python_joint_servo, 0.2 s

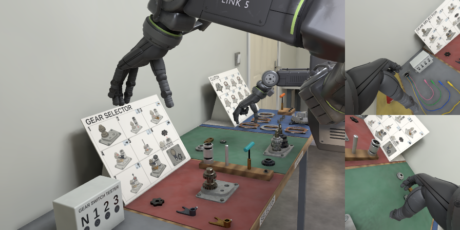R joints -5 77 2 110 80 -55 -7, 461 -393 128, -1 0 -100, 91 41 -1, 62, tips 13 2 105, 20 76 105, 5 77 105, -8 34 55, -18 33 50. L joints 53 120 -29 116 113 -69 10, 347 450 396, 0 0 -100, -100 0 0, 81, tips 13 10 103, 18 -89 104, 3 -90 105, -11 -90 102, -24 -88 86. Torso joints 799. Base. Camera -10 921 514, 52 -82 -24, -85 -53 -6
right.servo_j([-0.090, 1.341, 0.039, 1.913, 1.403, -0.962, -0.114])
right.gripper.move(0.062)
right.move_thumb(0.013, 0.002, 0.105)
right.move_index(0.020, 0.076, 0.105)
right.move_middle(0.005, 0.077, 0.105)
right.move_ring(-0.008, 0.034, 0.055)
right.move_little(-0.018, 0.033, 0.050)
left.servo_j([0.933, 2.089, -0.509, 2.024, 1.964, -1.213, 0.175])
left.gripper.move(0.081)
left.move_thumb(0.013, 0.010, 0.103)
left.move_index(0.018, -0.089, 0.104)
left.move_middle(0.003, -0.090, 0.105)
left.move_ring(-0.011, -0.090, 0.102)
left.move_little(-0.024, -0.088, 0.086)
torso.move(0.799)
base.move(0.000, 0.000, 0.000)

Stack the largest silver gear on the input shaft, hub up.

right.servo_j([0.354, 1.107, -0.301, 1.748, 1.248, -1.090, -0.165])
right.move_index(0.019, 0.077, 0.105)
left.servo_j([0.932, 2.087, -0.508, 2.022, 1.964, -1.214, 0.174])
